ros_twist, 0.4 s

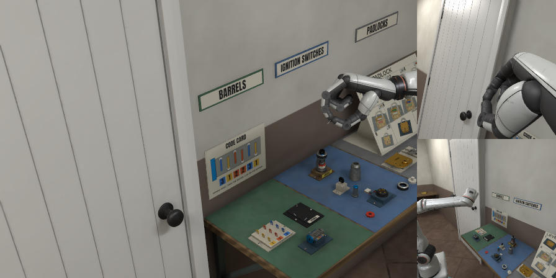R 462 143 467, 6 77 -63, 54 51 67, 0, tips 24 57 155, 26 74 157, 10 62 96, -14 59 86, -30 57 77. Base. Camera -526 939 1144, 79 -36 -49, -45 -89 -8

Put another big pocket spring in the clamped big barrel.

twist: {linear: {x: 0.042, y: -0.022, z: -0.225}, angular: {x: -0.44, y: 0.11, z: -0.27}}
gripper: {position: 0.000}
thumb: {thumb_x: 0.000, thumb_y: 0.000, thumb_z: 0.000}
index: {index_x: 0.000, index_y: 0.000, index_z: 0.000}
middle: {middle_x: 0.000, middle_y: 0.000, middle_z: 0.000}
ring: {ring_x: 0.000, ring_y: 0.000, ring_z: 0.000}
little: {little_x: 0.000, little_y: 0.000, little_z: 0.000}
cmd_vel: {linear: {x: 0.000, y: 0.000}, angular: {z: 0.000}}
